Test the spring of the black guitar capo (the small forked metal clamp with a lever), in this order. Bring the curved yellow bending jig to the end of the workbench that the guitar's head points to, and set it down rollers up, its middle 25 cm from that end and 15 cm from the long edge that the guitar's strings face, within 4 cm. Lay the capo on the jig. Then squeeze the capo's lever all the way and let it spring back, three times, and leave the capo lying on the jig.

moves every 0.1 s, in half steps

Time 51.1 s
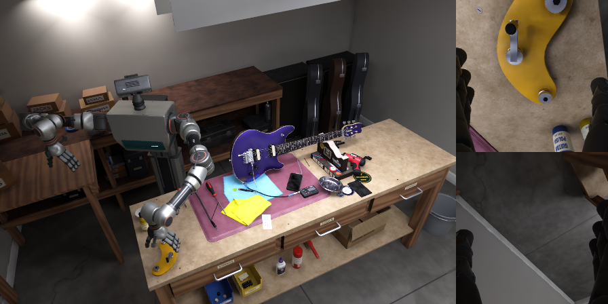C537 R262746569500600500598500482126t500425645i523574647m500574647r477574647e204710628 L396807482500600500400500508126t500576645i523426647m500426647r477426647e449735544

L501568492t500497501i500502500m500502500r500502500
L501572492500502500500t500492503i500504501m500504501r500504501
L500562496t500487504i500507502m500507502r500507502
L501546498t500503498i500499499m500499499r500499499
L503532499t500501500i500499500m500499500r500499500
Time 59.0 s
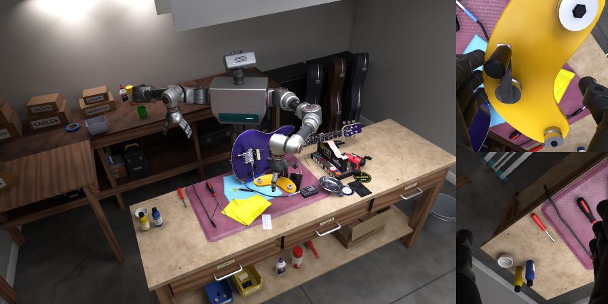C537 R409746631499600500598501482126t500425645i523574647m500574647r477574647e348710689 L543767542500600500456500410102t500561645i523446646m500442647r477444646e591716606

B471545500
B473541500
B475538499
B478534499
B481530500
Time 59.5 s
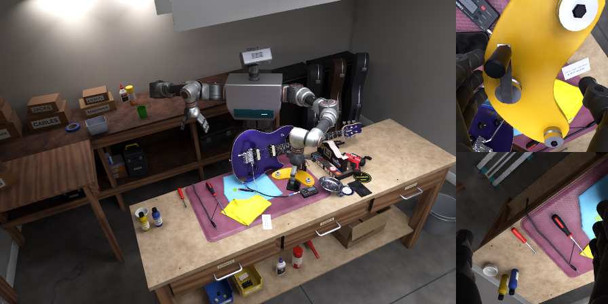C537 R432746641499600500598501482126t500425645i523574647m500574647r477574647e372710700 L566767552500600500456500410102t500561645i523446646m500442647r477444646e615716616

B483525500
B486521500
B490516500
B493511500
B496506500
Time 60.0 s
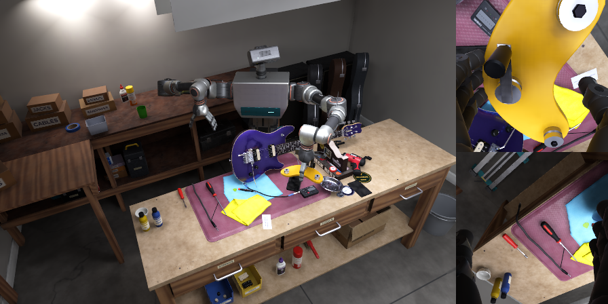C537 R442746645499600500598501482126t500425645i523574647m500574647r477574647e384710705 L576767556500600500456500410102t500561645i523446646m500442647r477444646e627716621

B498503500
B498504500
B495508500
B490514500
B487519500
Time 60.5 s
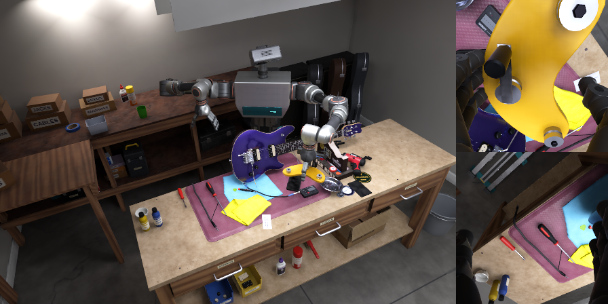C537 R446746647500600501598500482126t500425645i523574647m500574647r477574647e388710707 L580768558500600501456501410102t500561645i523446646m500442647r477444646e631716622

B485524500
B482529500
B478533500
B475537500
B474541501
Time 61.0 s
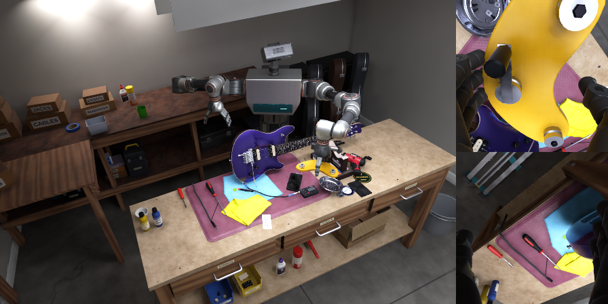C537 R464746654500600500598500482126t500425645i523574647m500574647r477574647e406710714 L597768565500600501456501410102t500561645i523446646m500442647r477444646e649716630

B472544501
B469547500
B467550500
B465553500
B464556500
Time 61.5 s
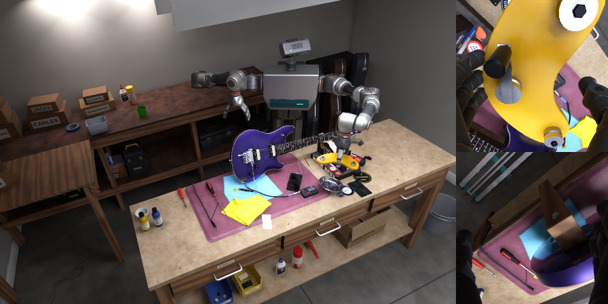C537 R496746668500600500598500482126t500425645i523574647m500574647r477574647e435710726 L631768579500600500456501410102t500561645i523446646m500442647r477444646e679716643

B463558500
B462559500
B461560500
B460560501
B460561501
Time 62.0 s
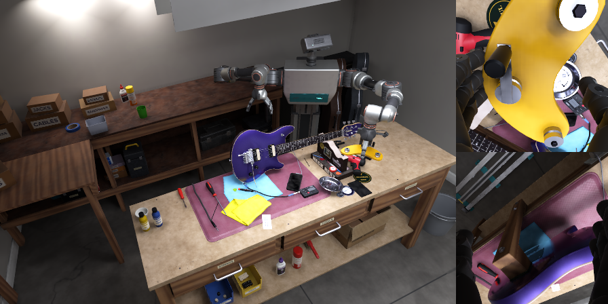C537 R529746682500600500598501482126t500425645i523574647m500574647r477574647e471710741 L664768593500600501457500410102t500561645i523446646m500442647r477444646e715716658

B461561500
B461561500
B461560500
B462558500
B464556500
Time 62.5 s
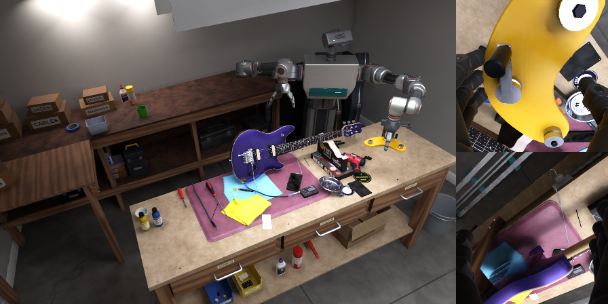C537 R570746698499600500598501482126t500425645i523574647m500574647r477574647e508710756 L704768609500600500457500410102t500561645i523446646m500442647r477444646e751716673

B465554500
B466552500
B468550501
Lt500465498r500522501 B470546501
B472542500
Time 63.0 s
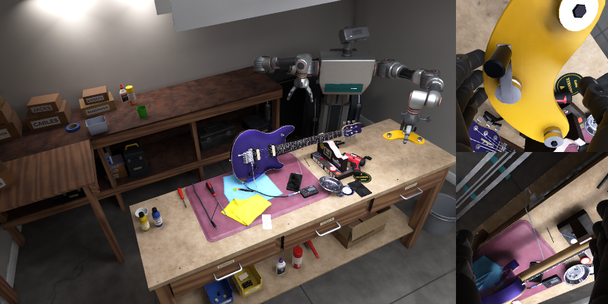C537 R600746711499600500598501482126t500425645i523574647m500574647r477574647e539710769 L735768622500600500457500410102t500562645i523446646m500442647r477444646e783716686

B475539500
B478535500
B480531500
B483526500
B486522500
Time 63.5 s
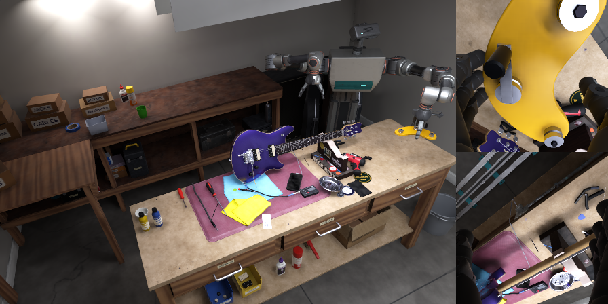C537 R618746718499600500598501482126t500425645i523574647m500574647r477574647e559710778 L752768630500600500457500410102t500562645i523446646m500442647r477444647e803716695

B489517500
B492512500
B496507500
hold
hold
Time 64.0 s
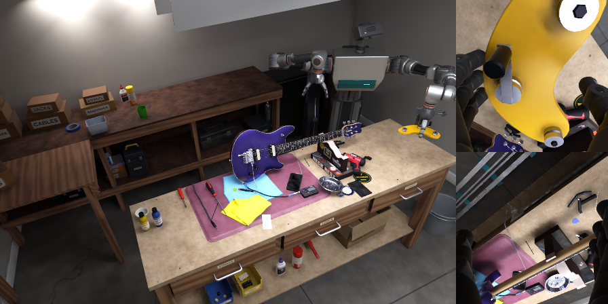C537 R624746721499600500598501482126t500425645i523574647m500574647r477574647e566710780 L758768632500600500457500410102t500562645i523446646m500442647r477444647e809716697

hold
hold
hold
hold
hold
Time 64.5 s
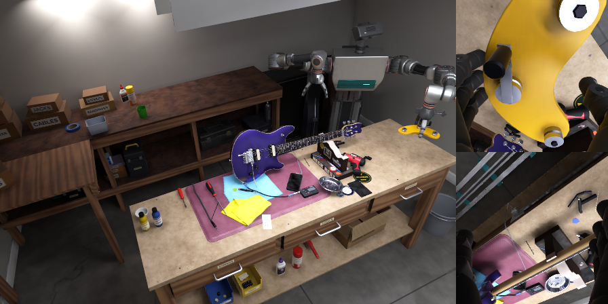C537 R624746721500600500598501482126t500425645i523574647m500574647r477574647e566710780 L758768632500600500457500410102t500562645i523446646m500442647r477444647e809716697

hold
hold
hold
L506518511500490500500
L513544520500476500500
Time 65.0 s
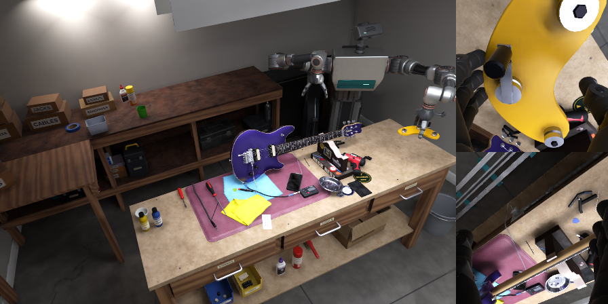C537 R623746721500600500598500482126t500425645i523574647m500574647r477574647e566710780 L759771634500600501462501408102t500562645i523446646m500442647r477444647e810717697

L521570530500462500500
L524590537499454502500
L525602544499450502500
L527606545500446500500
L529606546500446500500
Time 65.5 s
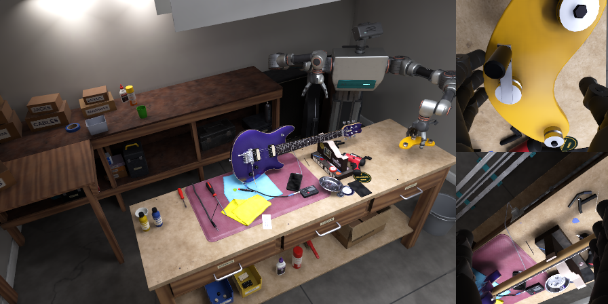C537 R624746721500600500598500482126t500425645i523574647m500574647r477574647e566710780 L766798644500600500507500400102t500562645i523446646m500442647r477444647e823727702

L525604544500450500500
L520598536500460500500
L515590523500474500500e509534506
L506570511500488500500e501526503
L500550504e494520498
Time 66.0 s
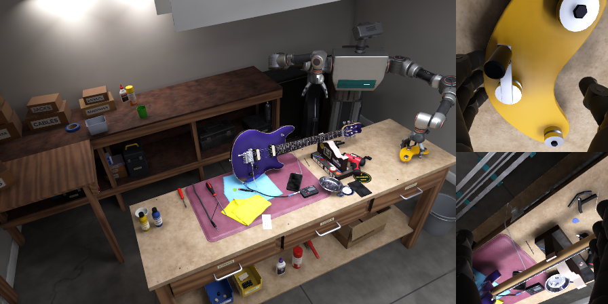C537 R624746721500600500598500482126t500425645i523574647m500574647r477574647e566710780 L770823651500600500534500406102t500562645i523446646m500442647r477444647e828738704

L499530502499500502500
L499516502
L500504500
L500498500500500500500
hold
hold
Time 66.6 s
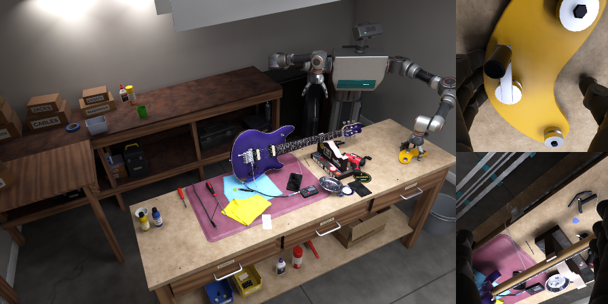C537 R624746721500600500598500482126t500425645i523574647m500574647r477574647e566710780 L770826651500600500534500406102t500562645i523446646m500442647r477444647e827740704

hold
L499500502t500473501i500515500m500514501r500516501
Lt500491502i500505501m500505501r500505501
Lt500501500i500499500m500499500r500499500
Lt500501500i500498500m500498500r500499500
Lt500501500i500498500m500498500r500498500
Lt500501500i500497500m500498500r500497500
Lt500504500i500493500m500495500r500494500
Lt500507500i500488500m500490500r500489500
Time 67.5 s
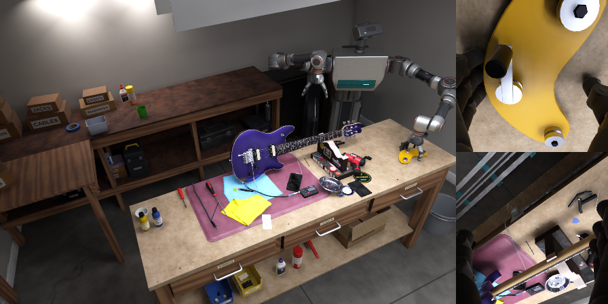C537 R624746721500600500598500482126t500425645i523574647m500574647r477574647e566710780 L770826651500600500534500406112t500567644i523440647m500437647r477438647e827740704

Lt500507501i500487500r500490500
Lt500506501m500493500r500492500
Lt500503500
Lt500501500m500499500
hold
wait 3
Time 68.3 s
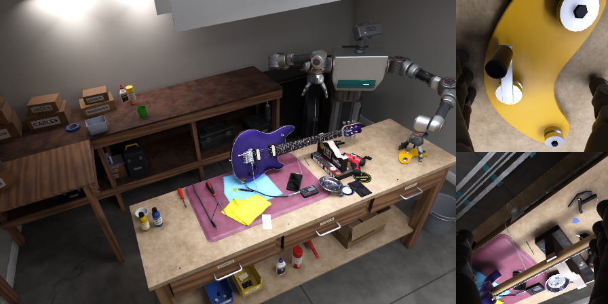C537 R624746721500600500598500482126t500425645i523574647m500574647r477574647e566710780 L770826651500600500534500406126t500573645i523429647m500429647r477428647e827740704

hold
Lt500499500
hold
L499500497
hold
L500500500
hold
L500496500t500497500i500503500m500502500r500502500
R500500500500492500500 L500476500t500491500i500509500m500508500r500508500
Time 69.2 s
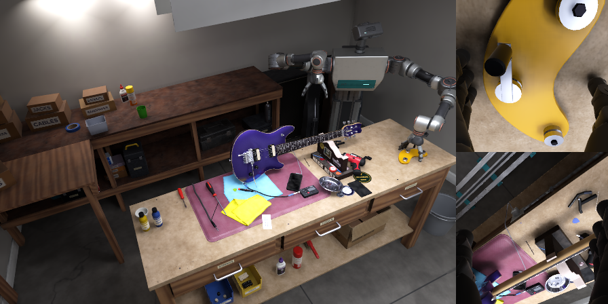C537 R624746721500600500599500483126t500425645i523574647m500574647r477574647e566710780 L770826651500600500534500406123t500571645i523431647m500430647r477430647e827740704

R500500500500484500500 L500448500t500488500i500512500m500511500r500512500
R500500500500478500500 L497416503t500490500i500512500m500511500r500511500
R499500502500470500500 L491400512500498500500t500492500i500511500m500511500r500511500
R499500502500464500500 L466424543501494498500t500494500i500512500m500511500r500511500
R500500500500460500500 L440458577501488498500t500495500i500512500m500511500r500511500
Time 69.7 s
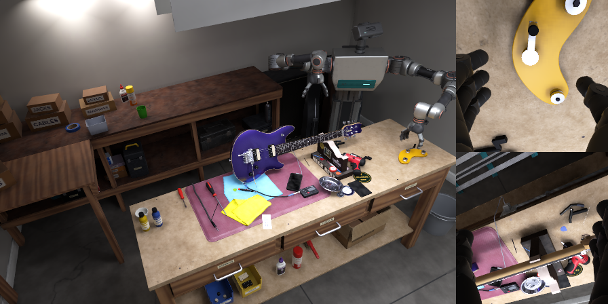C537 R624746721500600500599500511126t500425645i523574647m500574647r477574647e565711780 L764806658500600499537499407093t500558645i523449647m500447647r477447647e830731706

R498500499500458500500 L427482594502484501500t500494500i500512500m500511500r500511500e488482493
R498500499500456500500 L423492597502484501500t500493500i500512500m500511500r500511500e480484490
R500502500500456500500e500504500 L420496600502484501500t500491500i500512500m500511500r500511500
R500500500500458500500 L422496600502484501500t500490500i500512500m500511500r500511500
R500498500500458500500 L422494600502486501500t500490500i500512500m500512500r500512500
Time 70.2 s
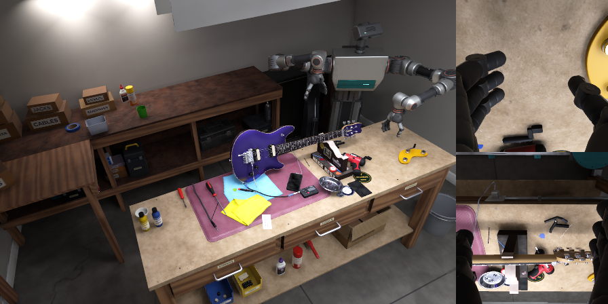C537 R624745721500600500589500546126t500425645i523574647m500574647r477574647e565712779 L746803682500600499549499413070t500550646i523465647m500462647r477461647e824727702

R500502500500458500500 L422498600502486501500t500490500i500512500m500512500r500512500
R501500498498458499500 L421496598502484501500t500490500i500512500m500513500r500512500
R500500500500458500500 L421496598502484501500t500490500i500512500m500513500r500513500
R500500500500458500500 L415498596502484501500t500489500i500506500m500512500r500512500
R500500500500458500500 L410500587502484501500t500488499i500506499m500506499r500506499
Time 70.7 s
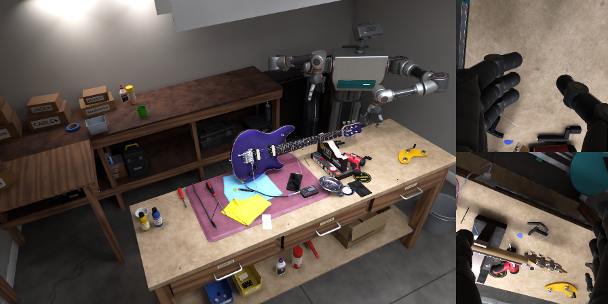C537 R624746721500600500560500580126t500425645i523574647m500574647r477574647e565713778 L721802711501600499563499422036t500535646i523481647m500481647r477481647e803726694

R497500501500458500500e499500502 L398502567502486501500t500487499m500505499r500505499
R498500499498458499500 L387506546500488500500t500487500i500503500
R500500500498458499500 L382512520500490500500t500491500i500499500m500501500r500500501
R500502500500458500500 L379516497500490500500t500494498i500504499m500505499r500505499
R500500500500458500500 L380518477500492500500t500498500i500501500m500500501r500501500
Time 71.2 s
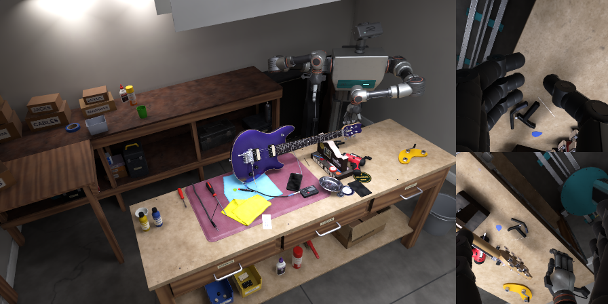C537 R624746721500600500523500597126t500425645i523574647m500574647r477574647e565714778 L690805719502600500571498429018t500521644i523485646m500485646r477485646e769729692

R501500498500458500500 L382520462497494501500t500497499m500501500r500502499
R500500500500458500500 L387524449t500488496i500504498m500504498r500505498
R500500500500460500500 L393526439497498501500t500499500i500499500m500499500r500499500
R500500500500464500500e499498502 L405526430t500498500i500501500m500501500r500501500
R500500500500470500500 L420524430t500494498i500504499m500503499r500503499
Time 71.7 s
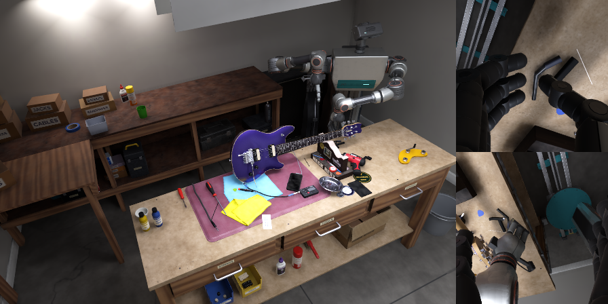C537 R623746721500600500486500599126t500425645i523574647m500574647r477574647e565715778 L661811704503600499573497431013t500516644i523486646m500486646r477486646e743737699

R502500501498478499500 L444520441497498503500t500501501i500499501m500499501r500499501
R502500501498486499500 L466514456i500498501m500497501r500497501
L486506475t500504502
L498502488
hold
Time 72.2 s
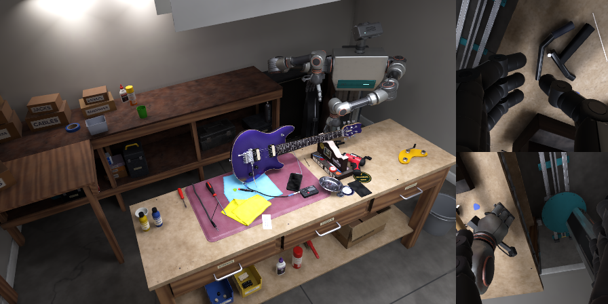C537 R624746721500600499477501597126t500425645i523574647m500574647r477574647e565716778 L654814697502600498573497432015t500517644i523485647m500484647r477484646e734740704

Li500499500
hold
hold
Rt500506503i500497501m500497501r500497501
Rt500529509i500484506m500484506r500484506
Rt500563509i500462510m500462510r500462510
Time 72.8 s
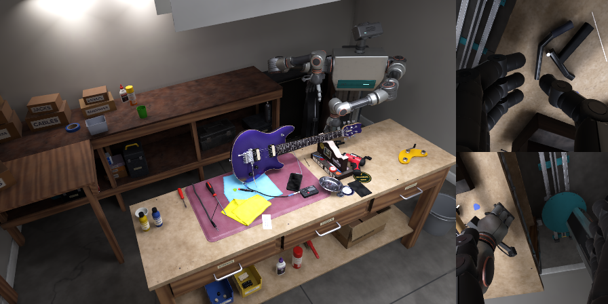C537 R624746721500600499477501597112t500437650i523566650m500566650r477566650e565716778 L654814696502600498573497432015t500517645i523484647m500484647r477484646e734740704

Rt500590495i500450509m500450509r500450509
Rt500592478i500453504m500453504r500453504
Rt500566476
hold
Rt500516490i500493499m500493499r500493499
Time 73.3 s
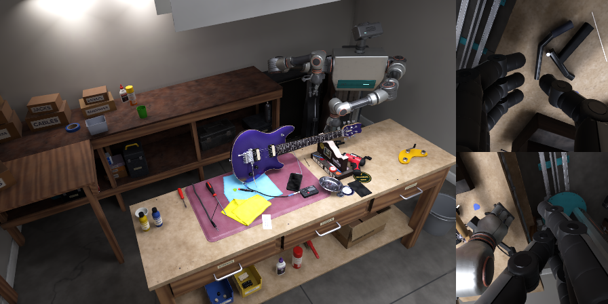C537 R624746721500600499477501597000t500521643i523515656m500531658r477515656e565716778 L654814696502600498573497432015t500517645i523484647m500484647r477484646e734740704

Rt500507494i500486491m500479491r500486491
Rt500491501i500492475m500472475r500492475
Rt500481501i500496459m500478458r500496459
Rt500481501i500505463m500485460r500505463
Rt500484502i500509479m500486466r500509479
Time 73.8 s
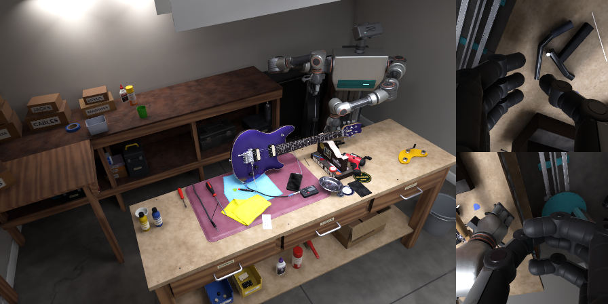C537 R624746721500600499477501597000t500506643i523504615m500515623r477504615e565716778 L654814696502600498573497432015t500517645i523484647m500484647r477484646e734740704

Rt500494499m500493479
Rt500494500i500505498m500500492r500505498
Rt500495501i500504497r500504497
Rt500496502i500502497m500500498r500502497 L501512496
Rm500499499 L503532486
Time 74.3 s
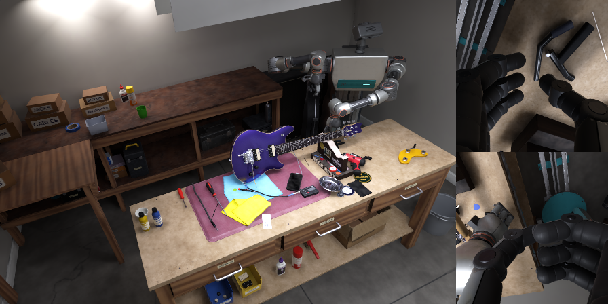C537 R624746721500600499477501597000t500499644i523511609m500513610r477511609e565716778 L654816696502600498573497432015t500517645i523484647m500484647r477484646e734740704

Rt500500501m500499499 L505544483
L503544486
L502536494
Rm500499499 L501528498
L500518500
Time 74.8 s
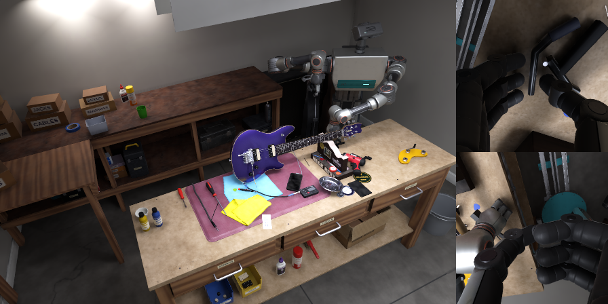C537 R624746721500600499477501597000t500499645i523511609m500512609r477511609e565716778 L655826693502600498573497432015t500517645i523484647m500484647r477484646e734747705

L500508500
hold
hold
Lt500498500i500503500m500503500r500502500
Lt500496500i500505500m500505500r500505500
Lm500505500
